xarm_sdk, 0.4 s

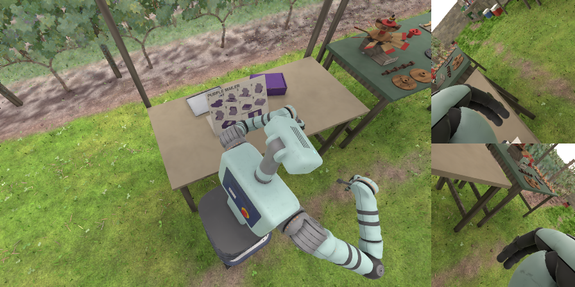R 473 -194 971, -1 0 -100, 97 26 0, 44, tips 13 11 105, 17 67 105, 4 68 105. L 473 187 972, 0 0 -100, -97 26 0, 44, tips 12 -11 105, 18 -67 105, 4 -67 105. Base. Camera -248 -182 1964, 25 47 -85, 86 -51 -3
right.set_servo_cartesian([472.9, -194.0, 971.4, -179.8, -0.2, 104.9])
right.set_gripper_position(466)
right.move_thumb(12.7, 10.8, 104.5)
right.move_index(17.5, 67.2, 105.3)
right.move_middle(3.8, 67.9, 105.5)
left.set_servo_cartesian([473.1, 187.4, 972.3, -180.0, 0.1, -105.1])
left.set_gripper_position(460)
left.move_thumb(12.4, -11.1, 104.5)
left.move_index(17.8, -67.4, 105.3)
left.move_middle(3.6, -67.2, 105.4)
base.move(0.0, 0.0, 0.0)

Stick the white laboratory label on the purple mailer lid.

right.set_servo_cartesian([471.6, -194.3, 972.0, -180.0, -0.3, 104.9])
right.set_gripper_position(469)
right.move_thumb(13.1, 10.6, 104.5)
right.move_index(18.3, 67.5, 105.4)
right.move_middle(3.8, 68.5, 105.4)
left.set_servo_cartesian([471.7, 187.1, 973.1, -179.9, 0.2, -105.1])
left.set_gripper_position(464)
left.move_thumb(12.4, -11.2, 104.6)
left.move_index(17.8, -67.9, 105.2)
left.move_middle(3.7, -67.4, 105.4)
base.move(18.9, 3.1, 1.2)
